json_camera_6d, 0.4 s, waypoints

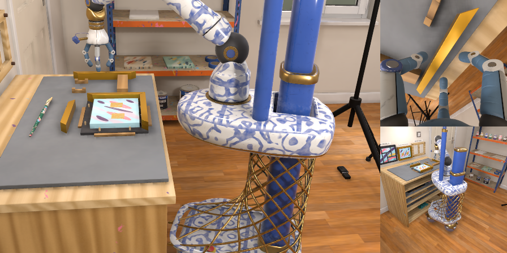R -366 -248 1691, -4 89 45, -13 -45 88, 63, tips 0 -40 146, 34 20 146, -34 20 147. Base. Camera 1391, 3 -90 -43
{"arm": {"position": [-0.366, -0.248, 1.691], "rotation": [-0.990, 0.027, -0.137, -0.134, -0.454, 0.881], "gripper": 0.063, "thumb": [0.000, -0.040, 0.146], "index": [0.034, 0.020, 0.146], "middle": [-0.034, 0.020, 0.147]}, "base": [0.000, 0.000, 0.000]}

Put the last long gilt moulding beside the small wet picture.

{"arm": {"position": [-0.370, -0.240, 1.691], "rotation": [-0.990, 0.023, -0.141, -0.136, -0.453, 0.881], "gripper": 0.058, "thumb": [0.000, -0.035, 0.146], "index": [0.029, 0.017, 0.146], "middle": [-0.030, 0.017, 0.147]}, "base": [0.000, 0.000, 0.000]}
